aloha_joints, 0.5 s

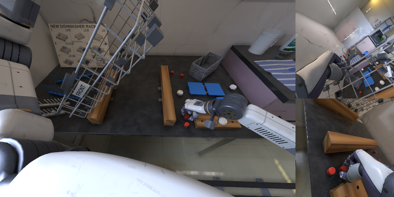R joints 58 55 -71 126 66 -57 8, 435 -106 21, 0 0 -100, 50 86 0, 7, tips 15 31 124, 16 62 126, 7 44 66, -10 40 59, -21 40 54. L joints 101 55 -59 84 139 -69 -35, 527 189 478, 16 -59 -79, -20 77 -61, 0, tips 15 -43 123, 23 -48 125, 6 -45 122, -10 -43 56, -22 -42 51. Torso joints 568. Base. Camera 124 22 512, 59 17 -79, 28 -96 0
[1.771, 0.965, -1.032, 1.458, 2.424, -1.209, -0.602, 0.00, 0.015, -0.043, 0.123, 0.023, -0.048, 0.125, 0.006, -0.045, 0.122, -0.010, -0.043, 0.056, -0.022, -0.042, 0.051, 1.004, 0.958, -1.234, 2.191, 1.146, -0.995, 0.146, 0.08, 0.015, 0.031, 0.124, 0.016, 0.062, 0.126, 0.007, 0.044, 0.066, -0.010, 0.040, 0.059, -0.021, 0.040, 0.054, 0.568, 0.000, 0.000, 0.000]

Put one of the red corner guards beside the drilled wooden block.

[1.782, 0.961, -1.033, 1.458, 2.420, -1.213, -0.593, 0.00, 0.020, -0.077, 0.104, 0.018, -0.029, 0.115, 0.004, -0.034, 0.114, -0.010, -0.042, 0.056, -0.021, -0.041, 0.051, 1.106, 1.061, -1.185, 2.251, 1.314, -1.048, 0.105, 0.00, 0.016, 0.042, 0.121, 0.017, 0.050, 0.122, 0.007, 0.045, 0.063, -0.010, 0.041, 0.057, -0.021, 0.041, 0.051, 0.568, 0.000, 0.000, 0.000]
